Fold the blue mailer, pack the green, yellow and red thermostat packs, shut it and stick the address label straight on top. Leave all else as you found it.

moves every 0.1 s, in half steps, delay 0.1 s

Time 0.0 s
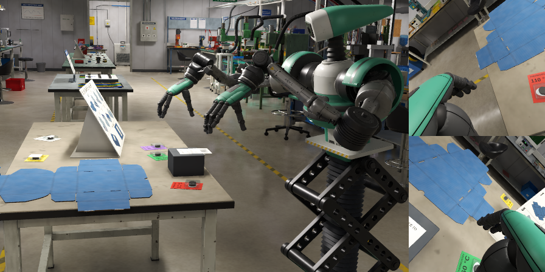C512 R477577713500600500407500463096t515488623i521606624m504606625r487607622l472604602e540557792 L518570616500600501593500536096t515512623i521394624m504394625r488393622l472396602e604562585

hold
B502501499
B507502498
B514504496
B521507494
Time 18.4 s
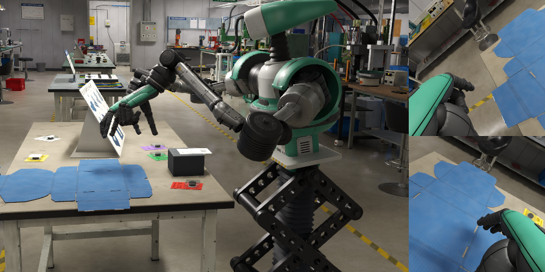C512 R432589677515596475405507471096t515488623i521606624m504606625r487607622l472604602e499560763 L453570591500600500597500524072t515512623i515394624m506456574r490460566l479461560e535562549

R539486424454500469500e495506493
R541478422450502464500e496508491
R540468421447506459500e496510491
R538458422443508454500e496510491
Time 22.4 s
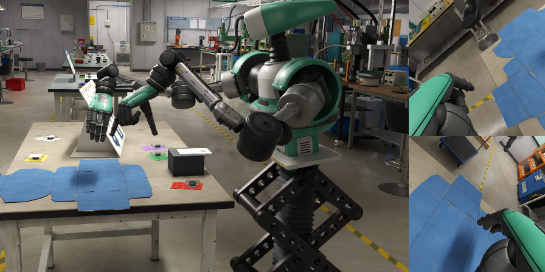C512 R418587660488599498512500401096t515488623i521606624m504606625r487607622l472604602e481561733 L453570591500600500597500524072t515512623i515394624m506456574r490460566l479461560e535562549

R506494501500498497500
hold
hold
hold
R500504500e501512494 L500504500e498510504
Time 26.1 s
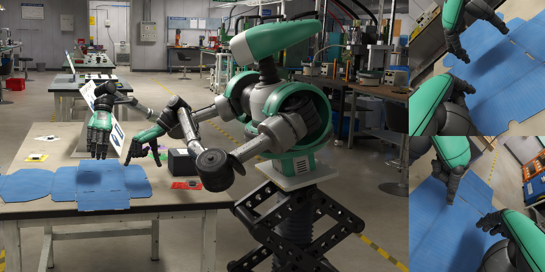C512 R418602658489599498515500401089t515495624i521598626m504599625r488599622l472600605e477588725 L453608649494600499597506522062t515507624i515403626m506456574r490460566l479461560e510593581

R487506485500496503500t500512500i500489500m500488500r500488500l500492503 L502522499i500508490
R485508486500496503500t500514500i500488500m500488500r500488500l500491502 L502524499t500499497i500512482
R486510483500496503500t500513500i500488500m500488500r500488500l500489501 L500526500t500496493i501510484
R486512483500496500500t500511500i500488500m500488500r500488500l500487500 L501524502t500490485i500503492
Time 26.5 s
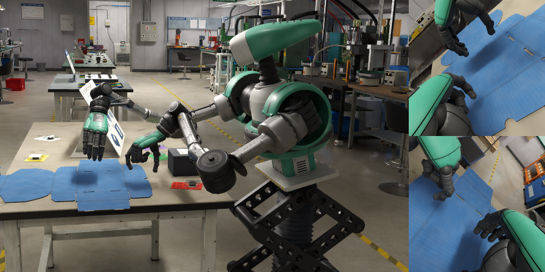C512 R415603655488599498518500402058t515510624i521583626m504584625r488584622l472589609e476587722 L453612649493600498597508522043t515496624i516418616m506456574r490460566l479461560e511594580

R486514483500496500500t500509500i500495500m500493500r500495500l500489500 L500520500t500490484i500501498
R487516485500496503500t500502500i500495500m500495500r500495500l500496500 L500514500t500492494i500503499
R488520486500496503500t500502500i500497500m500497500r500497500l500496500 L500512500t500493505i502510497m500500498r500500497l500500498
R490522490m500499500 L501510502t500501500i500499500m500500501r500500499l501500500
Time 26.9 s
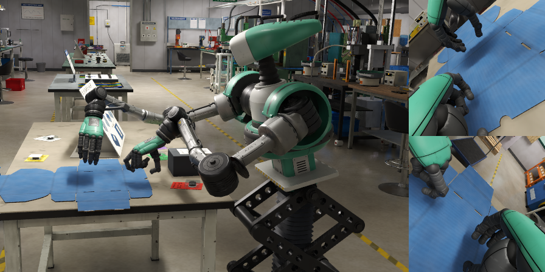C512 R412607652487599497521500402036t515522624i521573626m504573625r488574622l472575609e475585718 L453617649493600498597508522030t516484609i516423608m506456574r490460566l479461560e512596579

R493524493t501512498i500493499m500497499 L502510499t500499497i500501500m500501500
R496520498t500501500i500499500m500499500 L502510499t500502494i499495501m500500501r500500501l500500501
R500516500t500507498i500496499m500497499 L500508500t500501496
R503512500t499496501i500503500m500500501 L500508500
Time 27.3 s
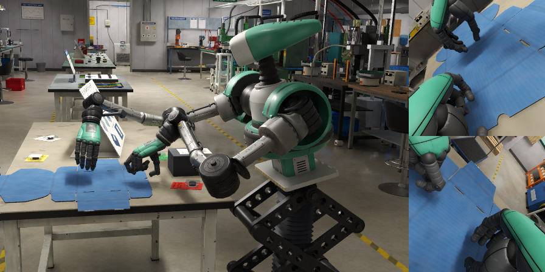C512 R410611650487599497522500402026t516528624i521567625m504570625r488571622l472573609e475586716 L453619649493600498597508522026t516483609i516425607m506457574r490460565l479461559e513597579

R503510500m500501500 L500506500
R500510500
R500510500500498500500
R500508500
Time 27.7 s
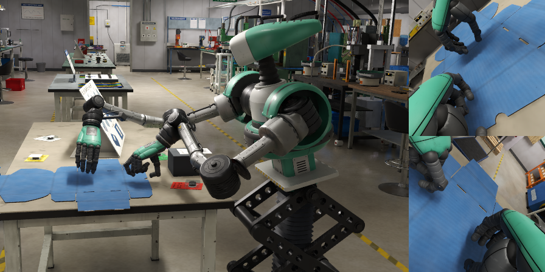C512 R410614650487599497522500402031t515524624i521569625m504570625r488571622l472573609e476587716 L453620649493600498597508522029t516484607i516423607m506456574r490460566l478461560e514597579

R500506500
R500506500
R502506499
hold
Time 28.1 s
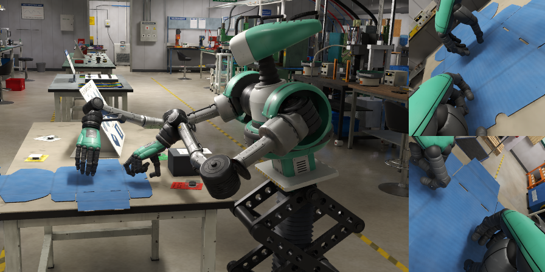C512 R410616650487599497523500403031t515524624i521570625m504570625r488571622l472573609e476587716 L453620649493600498597508522029t516484607i516423607m506456574r490460566l478461560e514597579

hold
hold
R500502500
R500508500
R501514502
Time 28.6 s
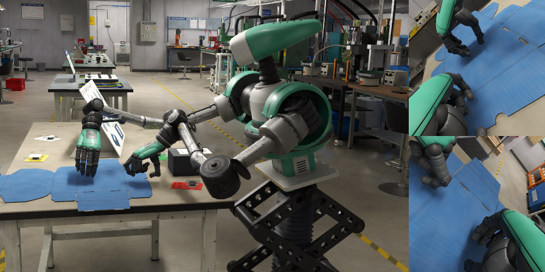C512 R410616650487599497523500403031t515524624i521570625m504570625r488571622l472573609e476588716 L453620649493600498597508522029t516484607i516423607m506456574r490460566l478461560e514597579

R501514502
R500514500
R500512500
R500514500
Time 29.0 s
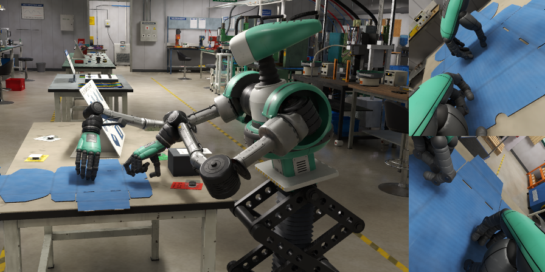C512 R410619650487599497523500403031t515524624i521569625m504570625r488571622l472573609e476589716 L453620649493600498597508522029t516484607i516423607m506456574r490460566l478461560e514597579

R500516500
R500522500i500501501 L500502500
R500528503
R500532503
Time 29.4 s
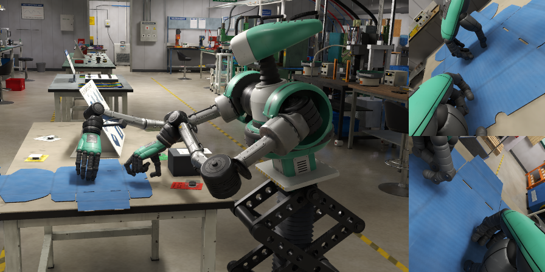C512 R410620650486599496523500403032t514523624i521568625m504570625r488571622l472573609e477589716 L453620649492600498597508522029t516484607i516423607m506456574r490460566l478461560e514597579

R498536504t501501500i501503501
R498538504
R498540504i501504501
Ri501504502
Rt502502500i501505502
hold
R498540504503500498500i501506502
hold
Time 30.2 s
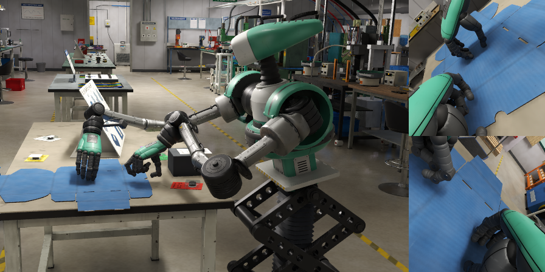C512 R410620650486599495523499403032t514523624i521568625m504570625r488571622l472573609e477590716 L453620649492600498597508522029t516484607i516423607m506456574r490460566l478461560e514597579

R498542504t502503500i501507502 L494504499
L494508499
Ri502508502 L494512499
L494514499
Rt503503500i502509502 L494514499
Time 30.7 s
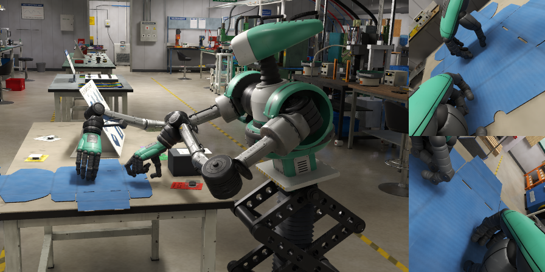C512 R410619650486599495523498403032t514523624i521568625m504570625r488571622l472573609e477590716 L453621649492600498597508522029t516484607i516423607m506456574r490460566l478461560e514598579

L494514499
Rt502503500i501509502 L494514499
Ri501510502 L494514499
Rt502503500 L494514499
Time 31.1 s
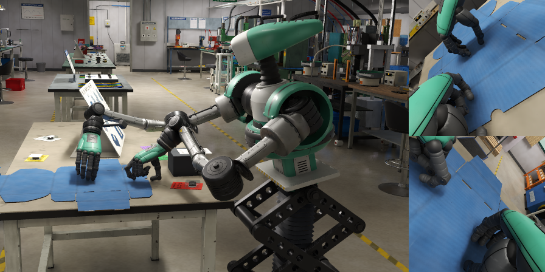C512 R410619650486599495523498403031t515523624i521568625m504570625r488571622l472573609e477590716 L453624649492600498597508522029t516484607i516423607m506456574r490460566l478461560e515599579

L494504499
Rt503503500i501510502
hold
Ri501511502
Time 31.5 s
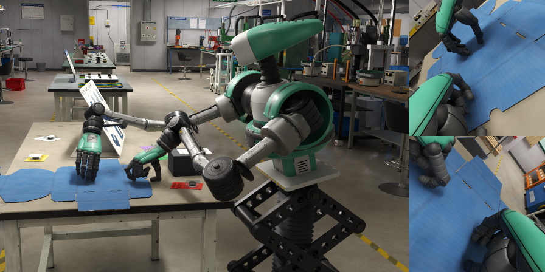C512 R410619650486599495523498403031t515524624i521569625m504570625r488571622l472573609e477590716 L453624649492600498597508522029t516484607i516423607m506456574r490460566l478461560e515599579

Rt503503500
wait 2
Ri501511502 L490504497t500499499
Ri501512502 L484506494500500497500
L480506492
L482504495
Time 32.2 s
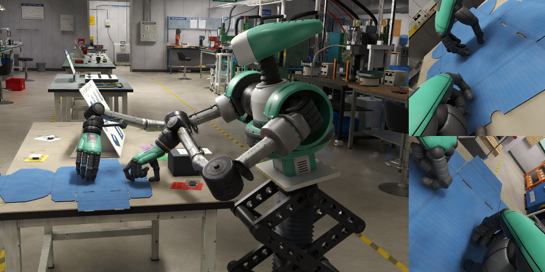C512 R410619650486599495523498403031t515524624i521569625m504570625r488571622l472573609e477590716 L452625649493600499597507522028t516483606i516423607m506456574r490460566l478461560e515599579

L484504494
L481506494
hold
R500544500t504502500i502513501
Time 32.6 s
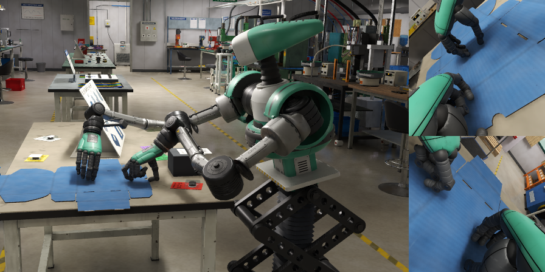C512 R410619650485599495523498403031t514524624i521569625m504570625r488571622l472573609e477590716 L451624649494600499597507522031t516486607i516423607m506456574r490460566l478461560e514598579

hold
Lt500496499
R499544498i502512502
Rt505501500 Lt500495498
Rt505500500 L487506495
L485502493500498503500t500494498
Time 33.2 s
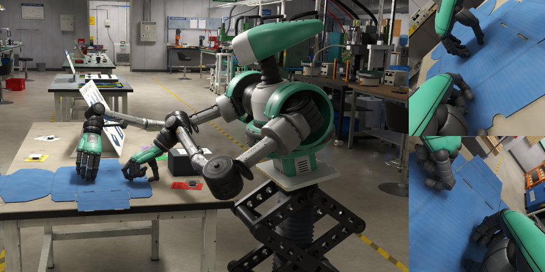C512 R410620650485599495523499403031t514525624i521570625m504570625r488571622l472573609e477590716 L451624649494600499597507522031t516486608i516423607m506456574r490460566l478461560e514598579

Rt505500501i502512503 L484498494499498508500
L484492494496498515500t500494497
Rt502504500i501503501m500499500 L482486495495500518500t500493496
Rt501508498i500498499m500498499 L482482495497500520500
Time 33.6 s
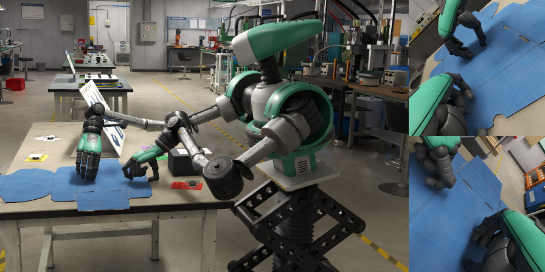C512 R410619650485599495523498403031t515524625i521569625m504570625r488571622l472573609e477590716 L451623648488599497597512522031t516486608i516423607m506456574r490460566l478461560e515598578

Rt501506499m500498500 L480480497497498520500t500493496
Rt502504499m500499500 L480478497495498521500
Rt503503500i501500501 L479476495495500521500t500494496
R501544504 L477478494495500518500
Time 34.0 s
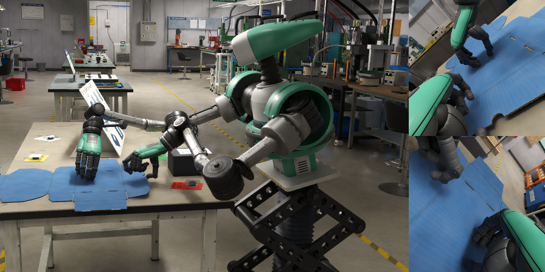C512 R410620649485599496522499403029t512525624i519568624m504568625r488571622l472573609e477590716 L450619648475597494594525521029t515484607i516423607m506456574r490460566l478461560e515598577

R501546504 L477478494497498517500
L484484499496500512500t500502500e493488497
Rt504502500m500501500 L486484498498500511500t500505502
L497490500t500505502
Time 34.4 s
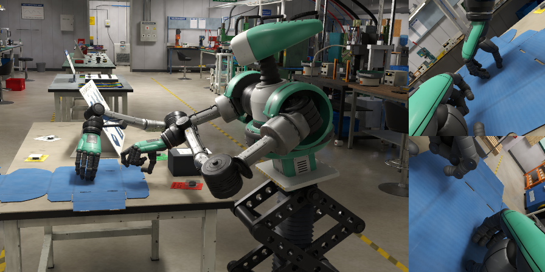C512 R410620649485599495523499403029t512525624i519567624m504568625r488571622l472573609e477590716 L446614647464593491590537521023t516478604i516423607m506456574r490460566l478461560e514596576

L518500505500500503500t500504501
L530518508498500504500t500502501
Rt504504500 L529538509499500508500
Ri501500501m500499500 L516544506496500512500
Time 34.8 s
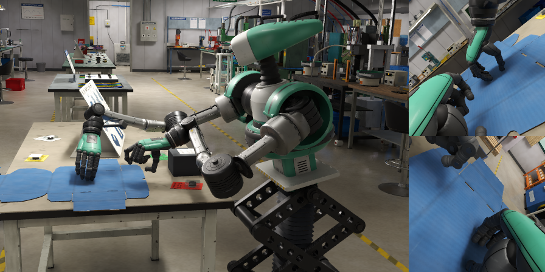C512 R410620649485599495523499403029t512524624i519567624m504569625r488571622l472573609e477590716 L450613648460591491589541520028t516483607i516423607m506456574r490460566l478461560e514596576

Rt504505500 L504538502496500512500e509508496
L488524496497500510500
Rt504504500 L471512493
Rt504503500i501501501 L464506491498500501500
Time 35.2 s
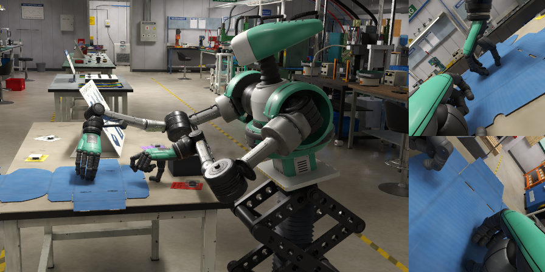C512 R410620649485599495523499403029t512525624i519567624m504568625r488571622l472573609e477590716 L452619648452587489585550520029t516484607i516423607m506456574r490460566l478461560e517599575

Rt504502500m500501500 L463502492500500503500
L465488492499500508500
Rt504501500i502502501 L468468493499500508500
L465452492499500508500e483476497
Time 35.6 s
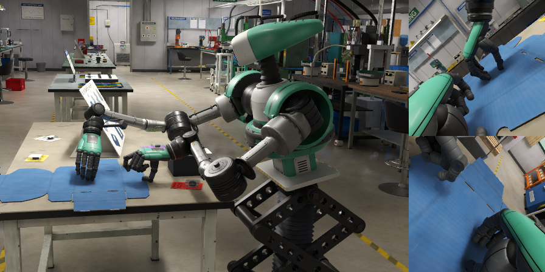C512 R410620649485599495523499403029t512524624i519567624m504569625r488571622l472573609e477590716 L446618647449585488583552519029t516484607i516423607m506456574r490460566l478461560e516598575

Rt504503500i501501501 L454446491497500507500
Rt503506500i501500501m500499500 L439456482
Rt504508499i501499501m500498500 L427472473500500500500
L433494457503500493500e497480482
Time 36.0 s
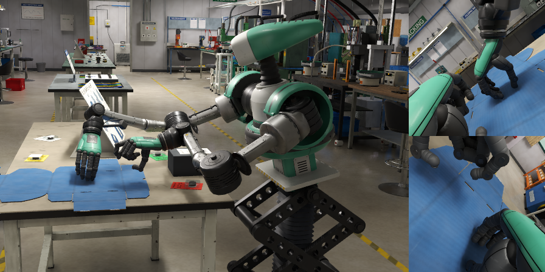C512 R410620649485599495523499403029t512524624i520567624m504569625r488571622l472573609e477590716 L437608645445583486580557518029t516484607i516423607m506456574r490460566l478461560e512592575

L446510440506500484500
Rt503505500i501499501m500501500 L456522438507500475500
Rt503503500i501500501 L462532446507500471500
Rt503501500i501501501 L466534465506500477500
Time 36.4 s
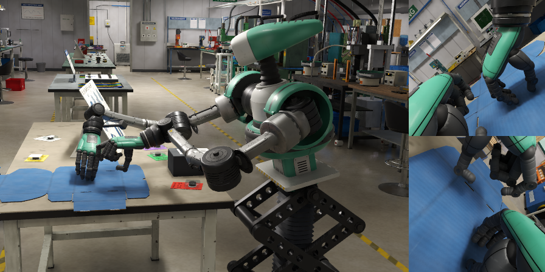C512 R410620649485599495523498403026t512526623i520567624m504568625r488571622l472573609e477590716 L426608634454588489586547520029t516484607i516423607m506456574r490460566l478461560e513589571

Ri501502501 L470530482504500485500
Rt502499501m500501500 L480520492501500492500
L489512498
Rt502500501
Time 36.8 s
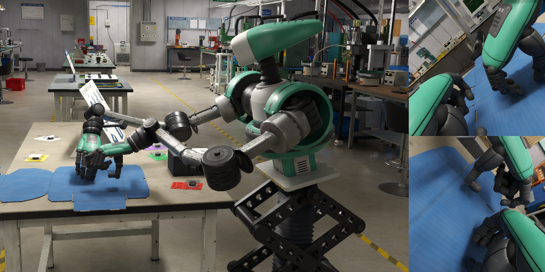C512 R410620649485599495523498403026t513527623i520567624m504569625r488571622l472573609e477590716 L422614629465593492591536521029t516484607i516423607m506456574r490460566l478461560e513589570

hold
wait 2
Rt502499500
Ri501502501 L490506500
Rt502498501 L490508500
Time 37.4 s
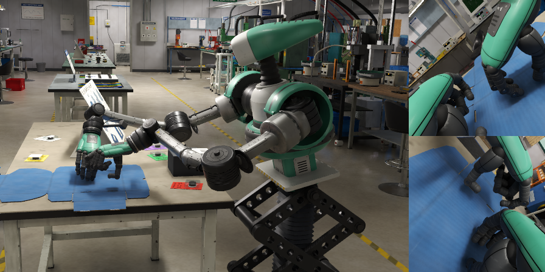C512 R410620649485599495523499403026t513527623i520567624m504570625r488571622l472573609e477590716 L421614629465593491591536521029t516484607i516423607m506456574r490460566l478461560e513589571

Rt503501501i501501501
Rt503504500i501500501m500499500
hold
Rt503503500
Rt503501500i501500501 L494492499
Ri501501501 L493464500502500499500e492478496
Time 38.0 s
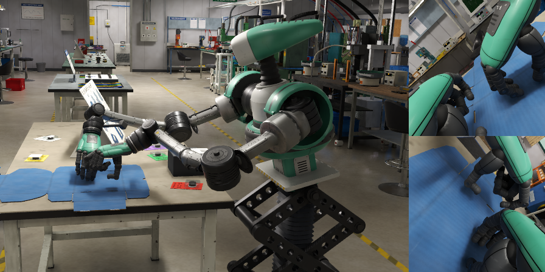C512 R410620649485599495523499403026t513527623i520567624m504569625r488571622l472573609e477590716 L421614629465593491591536521029t516484607i516423607m506456574r490460566l478461560e513589571

Rt502500500 L498440504
L509430509500500497500
L527446520501500494500
Rt503502500i501500501 L554476538502500489500
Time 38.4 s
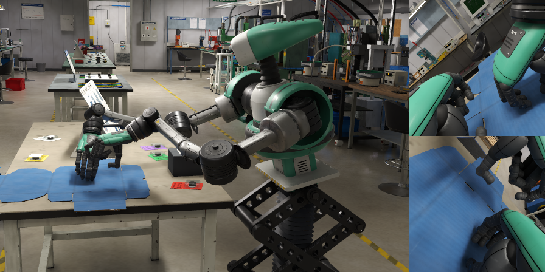C512 R410620649485599495523498403026t513527623i520567624m504569625r488571622l472573609e477590716 L422603630466594492591535521029t516484607i516423607m506456574r490460566l478461560e511584571

L573504549502500486500e495504511
Rt503503500 L581516553502500486500e496510515
L582520555503500483500e495514521
L582524555503500480500e495518528
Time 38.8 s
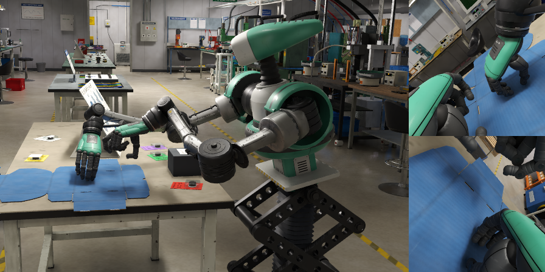C512 R410620649485599495523498403026t513527623i520567624m504569625r488571622l472573609e477590716 L437600639472596494593528522029t516484607i516423607m506456574r490460566l478461560e510585573

L565538545504500478500e498522526
L535564529506500474500e505528518
L509582513506500477500
L497582502504500485500
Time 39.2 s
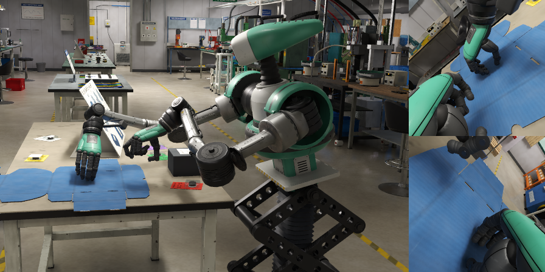C512 R410620649485599495523498403026t513527623i520567624m504569625r488571622l472573609e477590716 L452608648487599497597514522029t516484607i516423607m506456574r490460566l478461560e509589577

L492568499
L493550497500500497500
L494532499
L496516501
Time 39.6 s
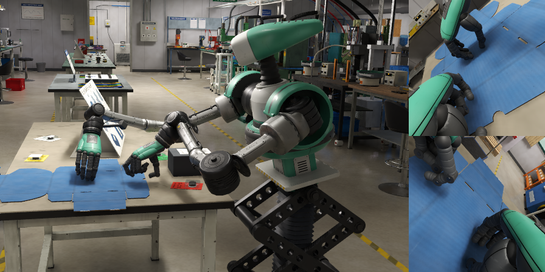C512 R410620649485599495523498403026t513527623i520567624m504569625r488571622l472573609e477590716 L452622648493600499597507522029t516484607i516423607m506456574r490460566l478461560e513595578

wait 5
L494502499
hold
hold
hold
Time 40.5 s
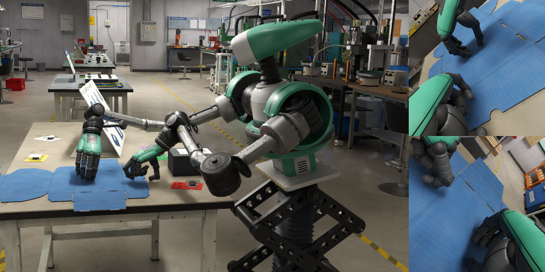C512 R410620649485599495523498403026t513527623i520567624m504569625r488571622l472573609e477590716 L452623648493600499597507522029t516484607i516423607m506456574r490460566l478461560e513595577

L489504495499502498500
L484504491
L485502493500502500500
hold
hold
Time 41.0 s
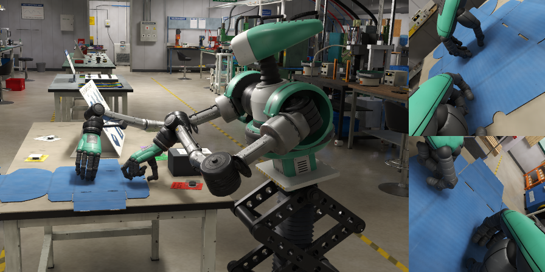C512 R410620649485599495523498403026t513527623i520567624m504569625r488571622l472573609e477590716 L451623647493600498597507521029t516484607i516423607m506456574r490460566l478461560e513595577

L494504499
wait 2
L494506499
L496512501
L496514501
L496516501
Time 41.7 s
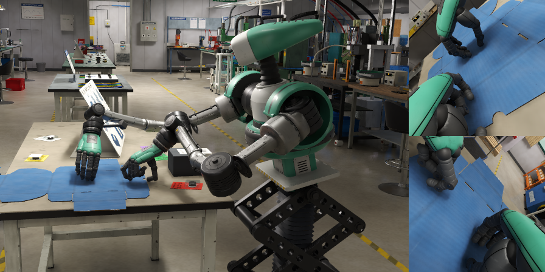C512 R410620649485599495523498403026t513527623i520567624m504569625r488571622l472573609e477590716 L451624647493600498597507521029t516484607i516423607m506456574r490460566l478461560e513595577

L494516499
L494504499
hold
hold
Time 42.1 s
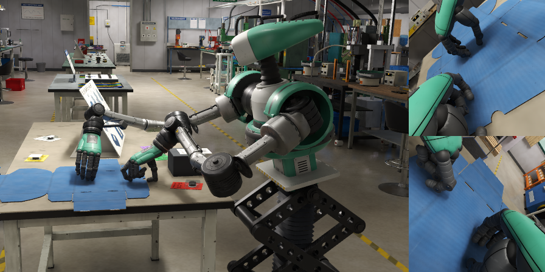C512 R410620649485599495523498403026t513527623i520567624m504569625r488571622l472573609e477590716 L450624647493600498598507521029t516483607i516423607m506456574r490460566l478461560e513595577

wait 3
L493504500
L490506500
L486506498502502499500
L485506496t501500499
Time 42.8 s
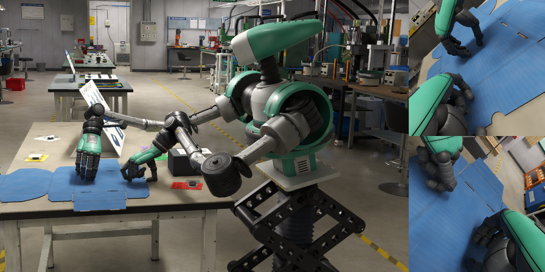C512 R410620649485599495523498403026t513527623i520567624m504569625r488571622l472573609e477590716 L450624647493600498598507521029t516484607i516423607m506456574r490460566l478461560e513595577

L483506497500500500500t501499499
L483506497
Lt501497499
hold
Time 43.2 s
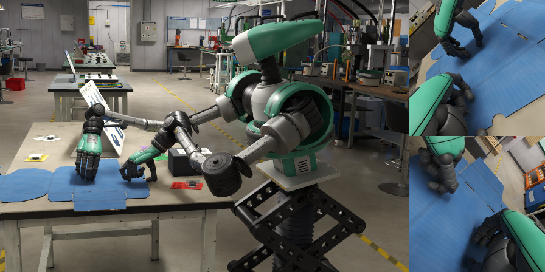C512 R410620649485599495523498403026t512527623i519567624m504569625r488571622l472573609e477590716 L449624647494600499598506520031t516486607i516423607m506456574r490460566l478461560e513595577

Lt501496498
Lt501495498
hold
L485506496t501495498
R499546506 L482504495
L482500495499498506500t501494497
L480496497496498512500
L480490497497498517500
L480484497497498520500t501493496
